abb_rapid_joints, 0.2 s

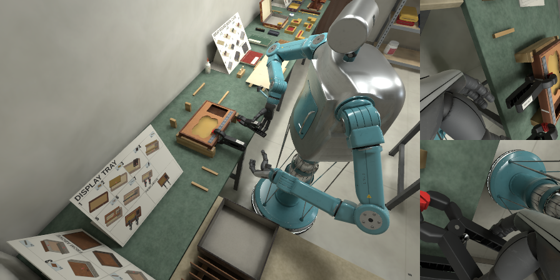R joints 49 48 -89 139 29 -59 -123, 311 -50 123, 63 69 -36, -45 -6 -89, 85, tips 15 -1 125, 24 97 126, 7 101 125. L joints -17 54 -18 124 78 -32 94, 320 150 119, 12 -99 -5, -49 -10 86, 61, tips 15 -9 124, 22 -85 126, 4 -85 126. Torso joints 367. Base. Camera 503 812 1011, 4 -64 -76, -100 -7 1
T_ROB_R: MoveAbsJ [49.0,48.3,-89.3,138.6,29.2,-59.4,-122.8], vmax, fine, tool0;
T_ROB_R: g_MoveTo 85.4;
T_ROB_R: Set_thumb [15.5,-1.3,125.2];
T_ROB_R: Set_index [24.3,97.3,126.2];
T_ROB_R: Set_middle [6.6,100.9,125.3];
T_ROB_L: MoveAbsJ [-17.2,54.2,-17.8,123.6,77.6,-31.9,93.5], vmax, fine, tool0;
T_ROB_L: g_MoveTo 61.1;
T_ROB_L: Set_thumb [15.1,-8.8,124.4];
T_ROB_L: Set_index [21.7,-84.8,125.7];
T_ROB_L: Set_middle [3.7,-85.0,125.7];
Set_torso [367.0];
Set_base [0.0,0.0,0.0];

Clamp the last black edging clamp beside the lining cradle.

T_ROB_R: MoveAbsJ [44.6,50.0,-92.3,137.1,17.5,-52.1,-127.3], vmax, fine, tool0;
T_ROB_R: g_MoveTo 70.4;
T_ROB_R: Set_thumb [17.2,39.8,123.0];
T_ROB_R: Set_index [22.6,79.1,128.2];
T_ROB_R: Set_middle [5.9,78.7,124.4];
T_ROB_L: MoveAbsJ [-16.9,48.9,-20.9,125.5,68.2,-36.6,107.1], vmax, fine, tool0;
T_ROB_L: g_MoveTo 61.0;
T_ROB_L: Set_thumb [15.0,-8.9,124.5];
T_ROB_L: Set_index [21.7,-85.5,125.3];
T_ROB_L: Set_middle [3.6,-84.9,125.7];
Set_base [0.0,0.1,0.0];
